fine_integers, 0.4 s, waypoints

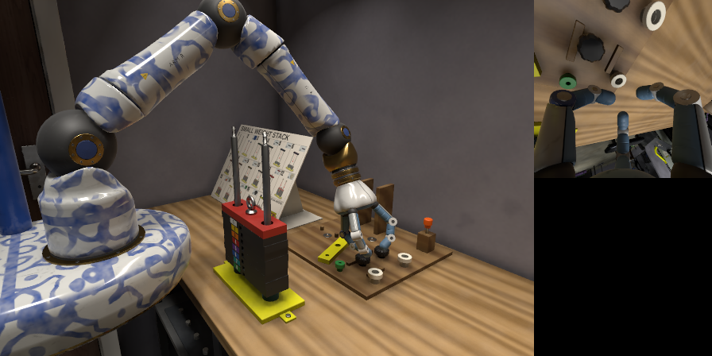R 544 -188 79, 1 -46 -89, 2 -89 46, 36, tips 0 -20 132, 25 15 138, -25 14 138. Base. Camera 21 -615 431, 52 81 -28, 84 -54 -3
54437,-18778,7903,26675,260,144,3570,0,-2022,13187,2474,1455,13800,-2481,1428,13755,0,0,0

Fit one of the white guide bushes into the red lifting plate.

54440,-18779,7903,26675,262,145,4958,0,-2053,13256,3447,1990,14371,-3417,1971,14347,1,0,0
